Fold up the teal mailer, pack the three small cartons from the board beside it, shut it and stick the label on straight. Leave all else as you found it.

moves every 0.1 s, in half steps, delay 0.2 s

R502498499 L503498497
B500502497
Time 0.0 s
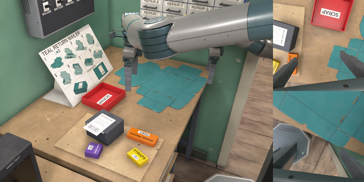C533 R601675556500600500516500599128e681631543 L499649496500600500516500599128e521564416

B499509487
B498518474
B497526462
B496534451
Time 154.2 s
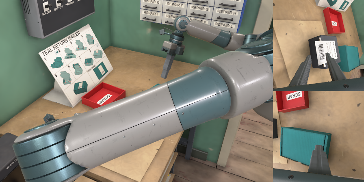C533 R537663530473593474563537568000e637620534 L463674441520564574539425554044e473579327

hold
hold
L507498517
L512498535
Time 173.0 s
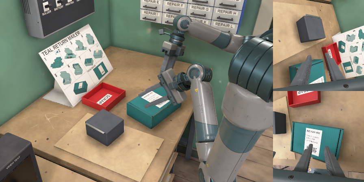C533 R536656521474593473562538569040e635619534 L512654470429565528450426544040e571666387

R506478540500500500500
R503488519
hold
hold
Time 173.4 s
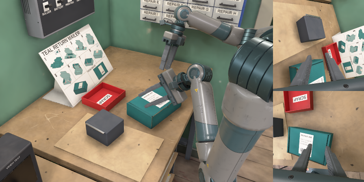C533 R538651532474593473562537569040e635614537 L512654470429565528450426544040e571666387

hold
hold
hold
hold
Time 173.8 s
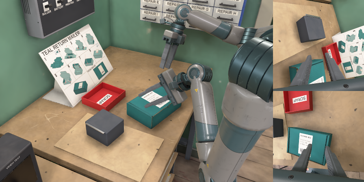C533 R538651532474593473562537569040e635614537 L512654469429565528450426544040e571666387

hold
hold
hold
hold
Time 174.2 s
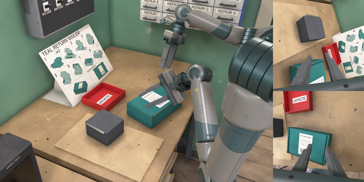C533 R538651532474593473562537569040e635614537 L512654469429565528450426544040e571666387

hold
hold
hold
hold
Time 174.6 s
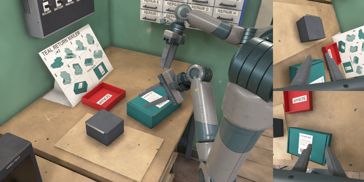C533 R538651532474593473562537569040e635614537 L512654469429565528450426544040e571666387

done
